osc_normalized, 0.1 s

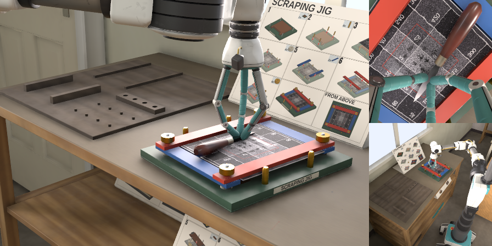R 491 -489 52, -3 0 -100, 19 98 0, 4, tips 0 -11 199, 2 4 198, -7 5 198. Base. Camera -528 -984 508, 79 49 -36, 52 -85 0

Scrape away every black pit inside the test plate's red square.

[-0.009, -0.004, 0.010, -0.005, 0.003, 0.022, 1.00, 0.000, 0.000, 0.000, 0.000, 0.000, 0.000, 0.000, 0.000, 0.000, 0.000, 0.000, 0.000]
